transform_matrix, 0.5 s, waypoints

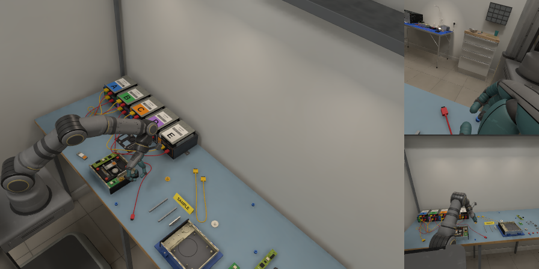R 403 -231 122, -11 -50 -86, -99 15 3, 9, tips 15 24 91, 14 55 92, 5 36 63. Base. Camera -49 -870 1203, 55 43 -72, 69 -72 10
matrix: -0.113 -0.988 -0.105 0.403 -0.854 0.151 -0.498 -0.231 0.508 0.033 -0.861 0.122; gripper: 0.009; thumb: 0.015 0.024 0.091; index: 0.014 0.055 0.092; middle: 0.005 0.036 0.063
base: 0.000 0.000 0.000

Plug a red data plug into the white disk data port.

matrix: -0.525 -0.785 -0.329 0.340 -0.701 0.618 -0.355 -0.269 0.482 0.045 -0.875 0.030; gripper: 0.008; index: 0.014 0.054 0.092
